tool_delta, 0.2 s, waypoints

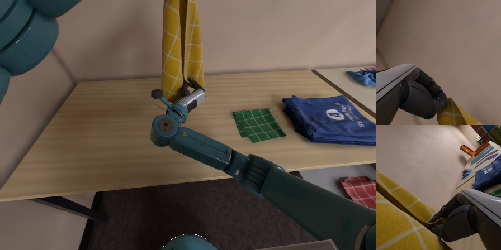R 4 279 447, -17 0 98, 98 -1 17, 0, tips 15 40 125, 22 50 126, 4 46 124. L -12 -49 465, -29 57 77, 20 82 -54, 0, tips 15 -44 122, 20 -56 125, 5 -52 123. Base. Head -6 49. Camera 1330, 0 75 66, 100 0 0

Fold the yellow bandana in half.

R503513511503496490500t504529487i497480490m501492496 L487497515500501501500t504480491i499516493m500505497 B500500500
